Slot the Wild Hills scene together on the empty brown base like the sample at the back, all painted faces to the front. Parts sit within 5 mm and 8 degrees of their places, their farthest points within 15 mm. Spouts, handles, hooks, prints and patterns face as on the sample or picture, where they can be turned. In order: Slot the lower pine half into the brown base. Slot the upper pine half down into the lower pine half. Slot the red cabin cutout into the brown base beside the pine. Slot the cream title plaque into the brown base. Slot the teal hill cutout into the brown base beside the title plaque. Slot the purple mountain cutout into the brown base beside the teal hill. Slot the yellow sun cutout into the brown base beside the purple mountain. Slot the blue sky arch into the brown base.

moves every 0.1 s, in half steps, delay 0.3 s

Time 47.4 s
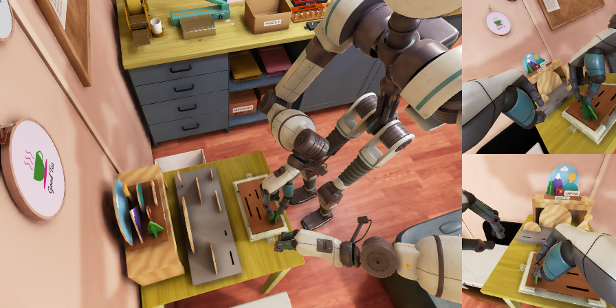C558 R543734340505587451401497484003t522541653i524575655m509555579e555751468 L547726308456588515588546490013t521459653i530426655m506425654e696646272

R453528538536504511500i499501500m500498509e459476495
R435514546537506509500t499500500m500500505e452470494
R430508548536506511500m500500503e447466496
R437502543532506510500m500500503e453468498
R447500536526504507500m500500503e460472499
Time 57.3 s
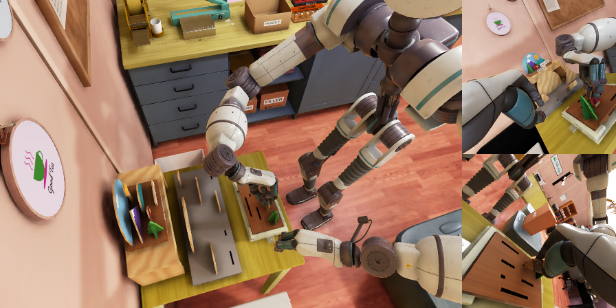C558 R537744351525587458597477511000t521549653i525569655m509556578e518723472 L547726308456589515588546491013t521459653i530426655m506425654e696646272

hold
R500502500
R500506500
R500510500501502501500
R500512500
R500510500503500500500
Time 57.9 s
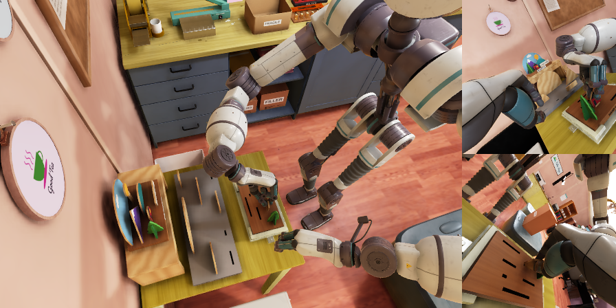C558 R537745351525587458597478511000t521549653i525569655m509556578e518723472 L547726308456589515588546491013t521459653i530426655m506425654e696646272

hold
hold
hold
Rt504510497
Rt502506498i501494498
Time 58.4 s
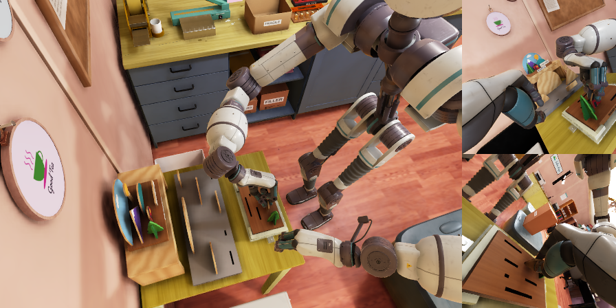C558 R537746351524588459597478510000t521550653i525569655m509556578e518723472 L547726308456589515588546491013t521459653i530426655m506425654e696646272

Rt500501500i500499500
R499502499t500499500i500501500
R499500499
R500488500t501499500i500501500
R500468506t501499500
R501466511500514500500t500496500i499504500
R504492520501538501500t500491500i499507500m500499506e511512569
R502512528501560501500i499506500m500498509e524528605
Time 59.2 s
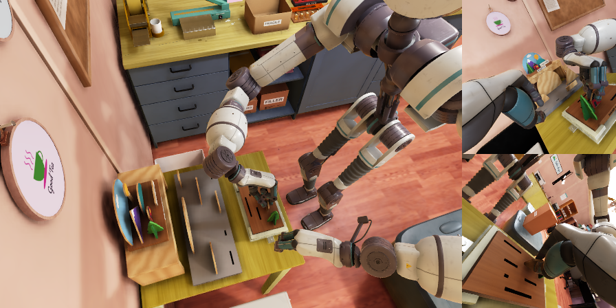C558 R537744351524588460597478510000t521547653i524572655m509556578e518723472 L547726308456588515588546491013t521459653i530426655m506425654e696646272

R489506539499572501500t501495500i500503500m500497508
R477492544499576501500m500500506
R468484544499578501500m500500506
R465480542500578503500m499501504
R465482536500576503500m499500503
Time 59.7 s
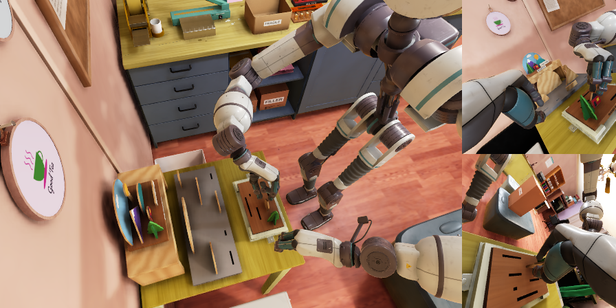C558 R534742359500589455590479461006t521539653i524578655m509554588e523727496 L547726308456588515588546490013t521459653i530426655m506425654e696646272

R465484525499576501500e548528548
R465488515499578501500m500500501e558546517
R466492505499578504500e564558485
R463492496500578506500e567566452
R463494488502578504500
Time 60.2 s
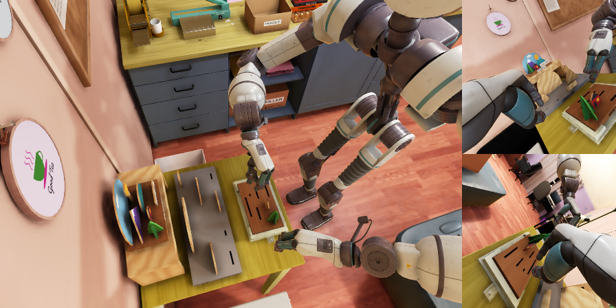C558 R522738367469589468538481410006t521539653i524578655m508554593e533732512 L547726308456588515588546491013t521459653i530426655m506425654e696646272

R462498482500578503500
R461500478500578506500
R459502474503580505500
R460502470503580505500e534524372
R461504465502578504500e505500378
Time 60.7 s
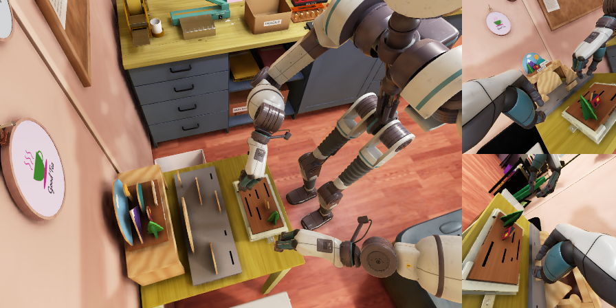C558 R511737365454589495473481406006t521539653i524578655m508554593e550748493 L547726308456589515588546490013t521459653i530426655m506425654e696646272

R458504465503578505500e502490375
R457504464503578505500e512488366
R457502464502578504500e517482365
R460504464502574504500e496466376
R463504469503566503500e465450401
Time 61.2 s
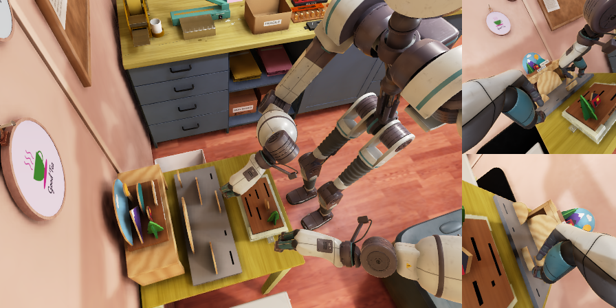C558 R501738359460588524423482439006t521539653i524578655m508554593e555750461 L547726308456589515588546491013t521459653i530426655m506425654e696646272

R469508478503554503500e465452425
R478508486502538504500e490472445
hold
R500500497500504500500
R500498500500500500500
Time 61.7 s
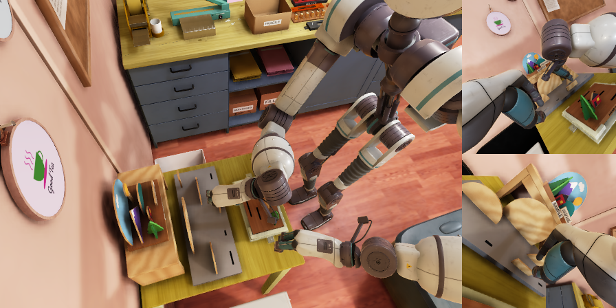C558 R493740353477587543403480487006t521539653i524578655m508554593e551741437 L547726308456589515589546491013t521459653i530426655m506425654e696646272

hold
hold
hold
hold
hold
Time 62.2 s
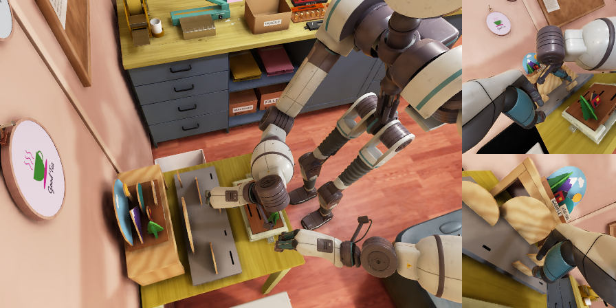C558 R493740353477587543403480489006t521539653i524578655m508554593e552740436 L547726308456589515588546491013t521459653i530426655m506425654e696646272

hold
R499514499e489496509
R497530497e477494517
R496542502e474496525
R498544509e490504526
R496536510500498500500e501508523
R499528510e507510517
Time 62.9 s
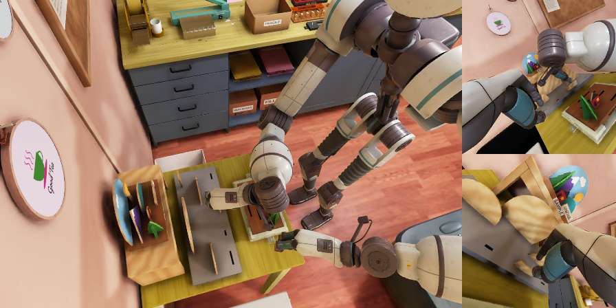C558 R493744352477587543403480489006t521539653i524578655m508554593e548740439 L547726308456589515588546491013t521459653i530426655m506425654e696646272

R500516506
hold
hold
hold
Rt500501500i500498500
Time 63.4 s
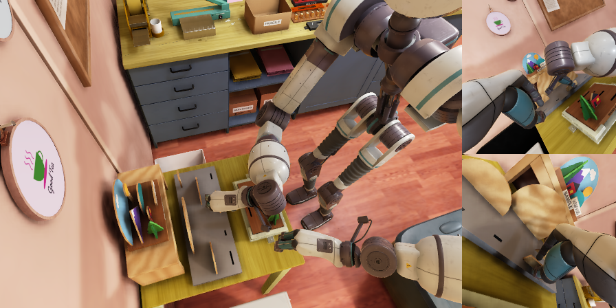C558 R493751354477587543403480488006t521539653i524578655m508554593e549741442 L547726308456588515588546491013t521459653i530426655m506425654e696646272

Rt500505500i500495500
Ri500495500
Rt500504500i500495500
Rt500504500i501495500
Rt500504500i501495500
Rt500499500i501494500
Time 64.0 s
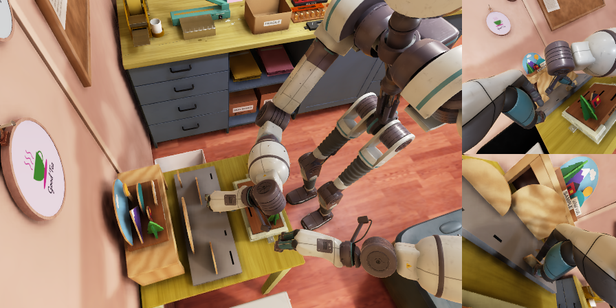C558 R493751354477587543403480488000t521544653i524573655m508554593e549741442 L547726308456589515588546491013t521459653i530426655m506425654e696646272

Rt500501500i500497500
Rt500505498i500496498m500500499
R500492500t501510497i501494497m500500496
R500482500t501511496i501492496
R500470500t501510497m500500496
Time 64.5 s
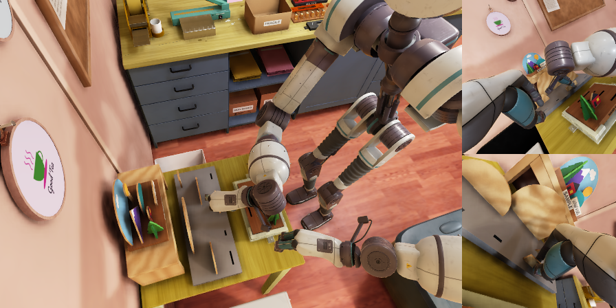C558 R493751354477587543403480488000t521545653i525567655m508554593e549741442 L547726308456589515588546491013t521459653i530426655m506425654e696646272

R500466503500498500500i501491497m500500496
R502468510500480500500m500500496
R503476521500460500500i502490497m501500496
R502480537501444499500t501510497m501500496
R501480544501432499500m500500496
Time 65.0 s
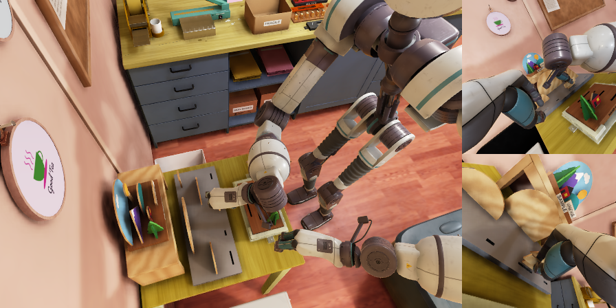C558 R493743355473587541404480479000t521547653i525567655m508554585e546740443 L547726308456588515588546491013t521459653i530426655m506425654e696646272

R501478547500428500500m500500496
R502480545499426499500e463490649
R504482544499426499500i501490496m500501498e459476651
R507482544500426497500
R513488539500424497500
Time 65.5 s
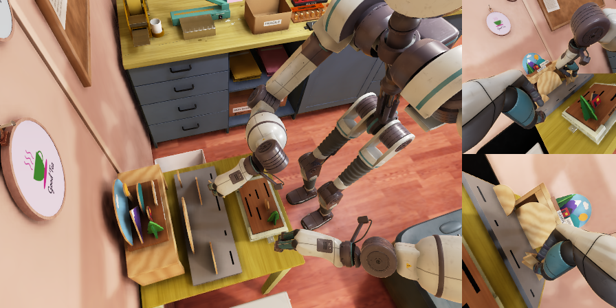C558 R493738365454587519434480428000t521547653i525567655m509554580e539742475 L547726308456588515588546491013t521459653i530426655m506425654e696646272

R519488536499424499500
R527494532499426499500
R534498528498426496500
R542506522498424496500
R548510519500424497500
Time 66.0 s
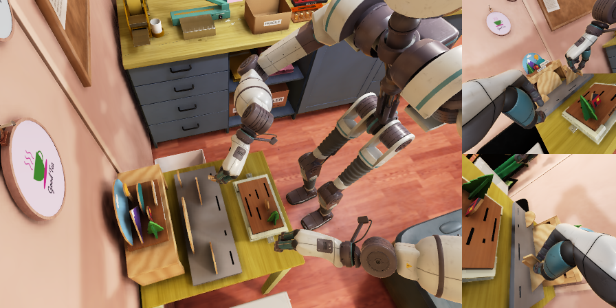C558 R498735372451586487492481402000t521547653i525567654m509555579e529729510 L547726308456588515588546491013t521459653i530426655m506425654e696646272

R555514514500426497500
R561516509500426494500
R570520503500426494500
R574524499500426497500
R576526496500424497500
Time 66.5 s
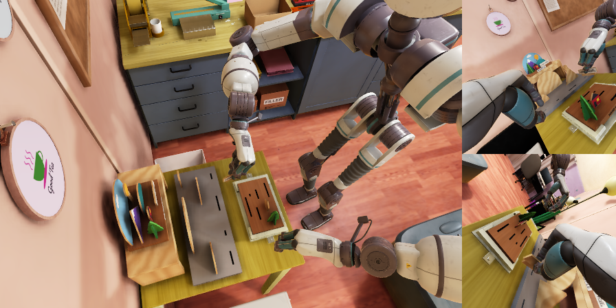C558 R513738375469587460554481418000t521547653i525567654m509555579e520709527 L547726308456589515588546491013t521459653i530426655m506425654e696646272

R576524493501424496500
R574522489501424496500
R567518488501424499500
R552508484501428499500
R531498480501436499500e469496400
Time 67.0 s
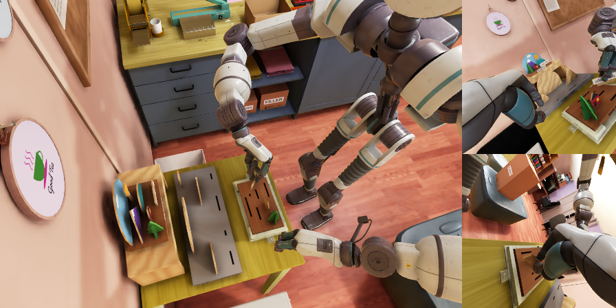C558 R532743373497586450591481463000t521547653i525567654m509555579e514708518 L547726308456589515588546490013t521459653i530426655m506425654e696646272

R510498480503450500500
R496504483503466500500
R494506492503482500500
R497502497
hold
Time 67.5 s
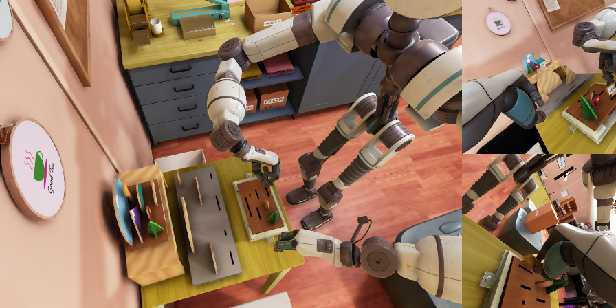C558 R540744369522586455598481511000t521547653i525567654m509555579e509709497 L547726308456589515589546491013t521459653i530426655m506425654e696646272

hold
hold
hold
hold
hold
hold
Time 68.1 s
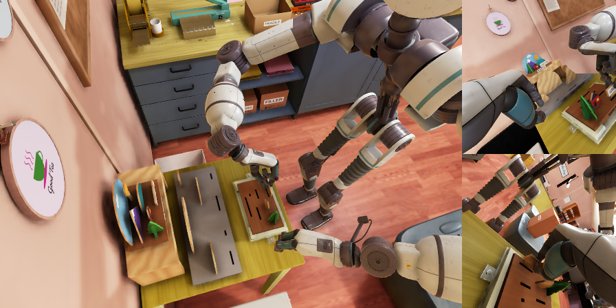C558 R539745369523587456597481513000t521547653i525567654m509555579e508708495 L547726308456589515588546491013t521459653i530426655m506425654e696646272

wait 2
R499502499500502497500
R497506497501504493500
R498508496502504491500
R498508496503504494500
R500508497
R500510500
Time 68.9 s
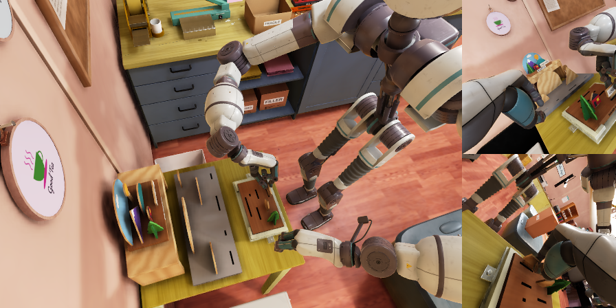C558 R539746369525586456597477511000t521547653i525567654m509555579e509710495 L547726308456589515588546491013t521459653i530426655m506425654e696646272

R501510501
R500510500
R500510500
hold
hold
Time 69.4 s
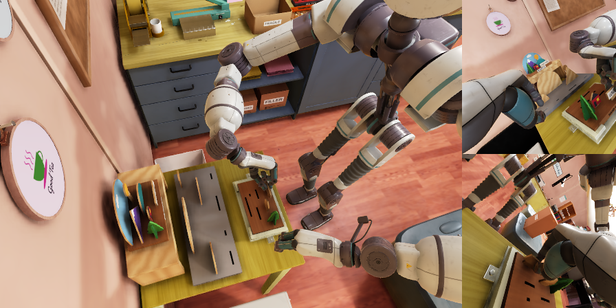C558 R539748368526586456597476510000t521547653i525567654m509555579e510711495 L547726308456589515588546491013t521459653i530426655m506425654e696646272

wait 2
R500504500
R500508500t502510497
R500512500
R500512500497500500500
hold
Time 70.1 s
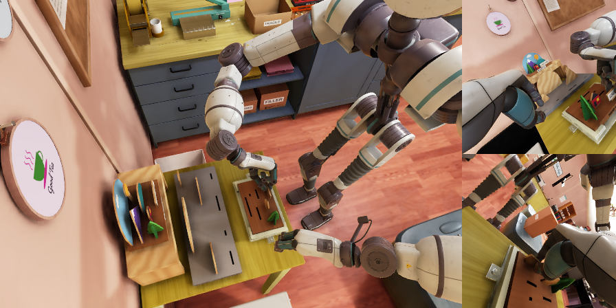C558 R539750368526586457597476510000t521547653i525567654m509555579e510711495 L547726308456589515588546491013t521459653i530426655m506425654e696646272

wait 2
Rt502508498i501493498
R500502500t501503499i501498499
Rt500499500i500500499
R500496500i500500499
R499478501500504500500t500499500i499500500
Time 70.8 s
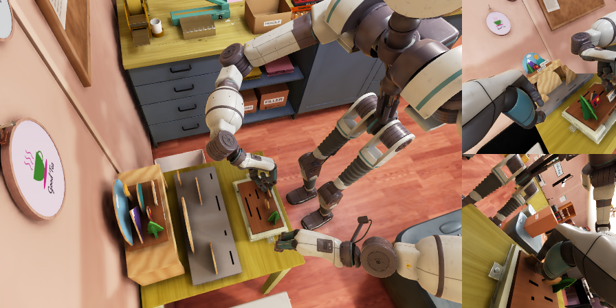C558 R539750368526586455597476510000t521547652i525567655m509555579e511712495 L547726308456589515588546491013t521459653i530426655m506425654e696646272

R493458502501512499500t500499500i500501500e491480516
R480452493503532497500t500497500i499503500
R469458480503554494500t500494500i499507500m500499503
R463464472504568493500t501495500m500500505
R459462468505574491500t501496501i499505501m500497507e504488552
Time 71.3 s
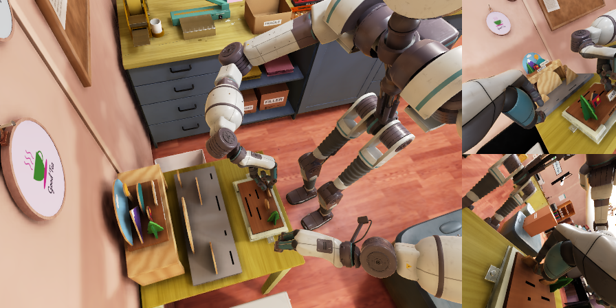C558 R538745368523586455597476504000t520545653i525569654m509555579e509709498 L547726308456588515588546491013t521459653i530426655m506425654e696646272

R458460465504576493500m500499508e500480545
R457462464504576493500m500501505e496478534
R462462461501574493500m500502504e502496515
R462462458501570493500m500500503e505512497
R465464452501568493500m500500503e508526473
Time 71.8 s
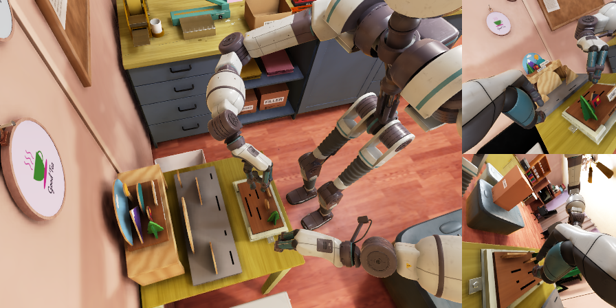C558 R527735360499588453579472446006t521539653i523577655m509553588e509705509 L547726308456588515588546491013t521459653i530426655m506425654e696646272

R463464445503568494500e511536448
R461462436504570496500m500500502e515548420
R458460427504574496500e518554390
R454460419504578496500
R454460410504578496500
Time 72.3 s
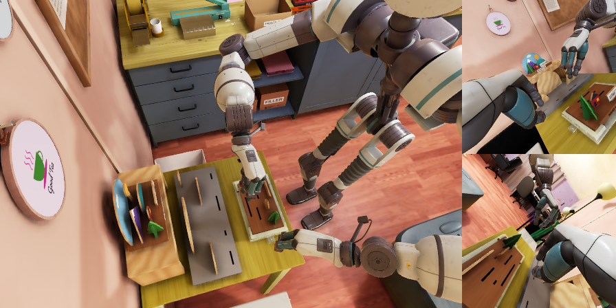C558 R516726349479591463531471410007t521539654i523577655m509554592e511712499 L547726308456589515588546491013t521459653i530426655m506425654e696646272

R455460406504578496500
R457466405504578496500
R460478410505578497500
R463490416505578497500e536474334
R469506424505578497500e538464349
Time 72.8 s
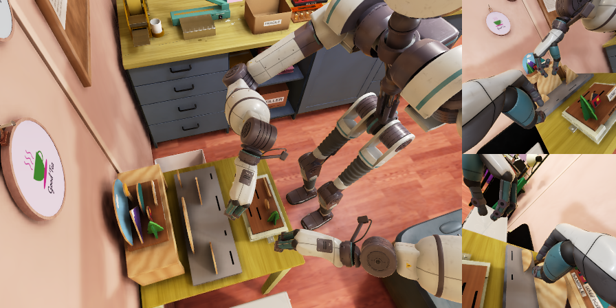C558 R504716328469594486466475409006t521539654i523577655m509554593e517719459 L547726308456589515589546490013t521459653i530426655m506425654e696646272

R474526433505576497500e525442367
R480546444505574497500e512426387
R482562457505574497500e510420402
R487568470505564497500e518434414
R490560478503550497500e522452431
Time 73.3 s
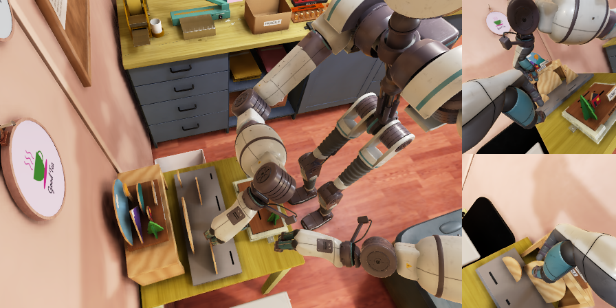C558 R495718310474596511415483450006t521539654i523577655m509554593e524707423 L547726308456589515588546491013t521459653i530426655m506425654e696646272

R495542488501532499500e517472457
hold
R499502501500504500500
R499500501
hold
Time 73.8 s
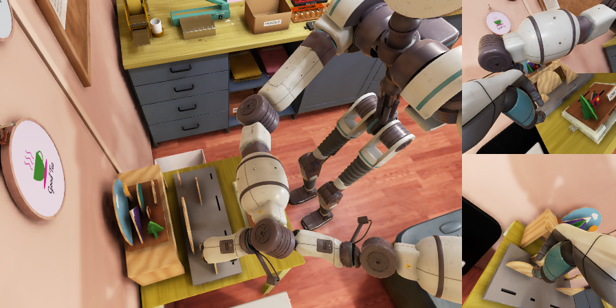C558 R493732304486596524401487492006t521539654i523577655m509554593e528696408 L547726308456589515588546491013t521459653i530426655m506425654e696646272

hold
hold
hold
hold
hold
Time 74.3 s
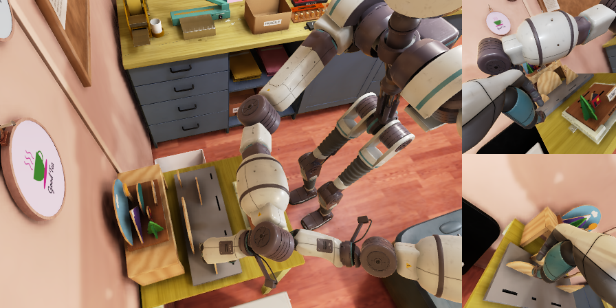C558 R493732304486596524401487492006t521539654i523577655m509554593e528696408 L547726308456588515588546491013t521459653i530426655m506425654e696646272

R493512499e492490503
R484526499500498500500e485482505
R482540502e482484508
R486546506e485490511
R493542507e488494508
R497528506e492494506
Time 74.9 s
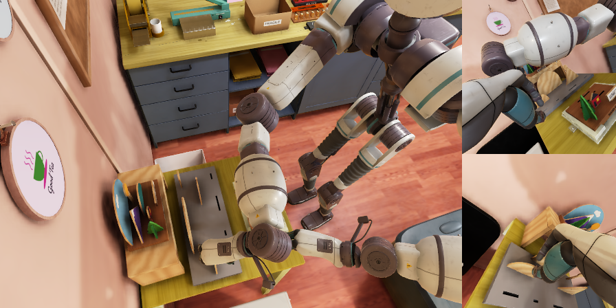C558 R491737304485596524401487492006t521539654i523577655m509554593e526694409 L547726308456588515588546491013t521459653i530426655m506425654e696646272

R500516503e496498504
Re499502501
hold
hold
R500500500t500503500i500497500
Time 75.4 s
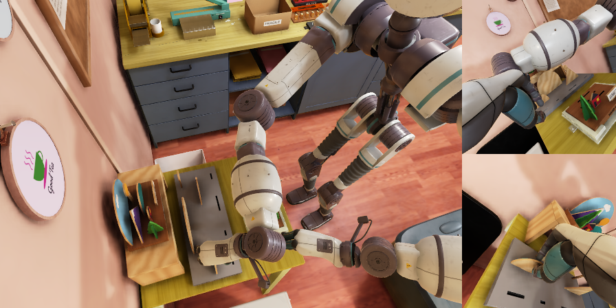C558 R490744305486596524401487492006t521539654i523577655m509554593e524693410 L547726308456589515588546491013t521459653i530426655m506425654e696646272

Rt500506500i501494500
Rt500506500i501494500
Rt500506500i501494500
Rt500506500i501494500
Rt500506500i501494500
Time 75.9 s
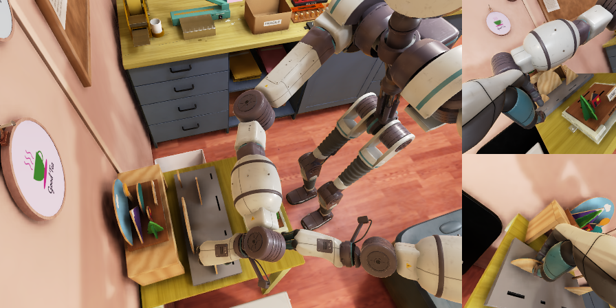C558 R490744305486596523401487492000t521543654i524572655m509554593e524693410 L547726308456589515588546491013t521459653i530426655m506425654e696646272

Rt500502499i500496499
Rt501506497i501492497m500500498
Rt501511496i501490496m500499496
Rt502516495i502492496
R500500500i501493497m500500496
